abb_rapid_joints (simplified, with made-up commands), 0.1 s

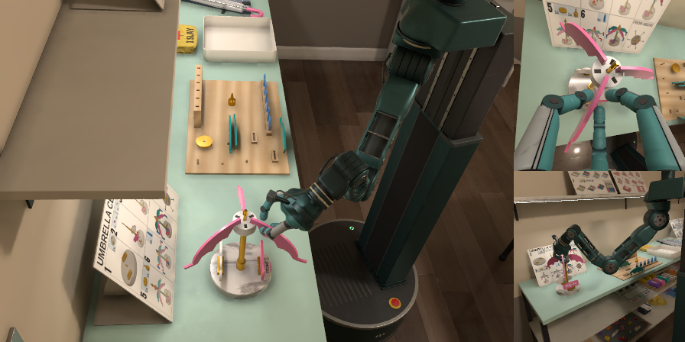R joints -42 42 104 -23 -95 149, 556 251 246, 47 -38 -80, -68 -73 -5, 22, tips 0 -19 153, 17 10 152, -16 9 152. Torso joints 644. Base. Camera 881 903 1183, -27 -64 -72, -94 32 7
MoveAbsJ [-41.9,42.1,104.1,-23.4,-94.9,148.6], v10, fine, tool0;
g_MoveTo 21.7;
Set_thumb [0.0,-19.3,152.8];
Set_index [16.6,9.6,152.3];
Set_middle [-16.4,9.4,152.1];
Set_torso [644.2];
Set_base [0.0,0.0,0.0];

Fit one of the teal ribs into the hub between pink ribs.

MoveAbsJ [-43.2,43.7,104.4,-24.5,-96.9,148.4], v80, fine, tool0;
g_MoveTo 22.7;
Set_thumb [0.0,-20.0,152.4];
Set_index [16.9,9.6,151.9];
Set_middle [-16.2,9.1,151.6];
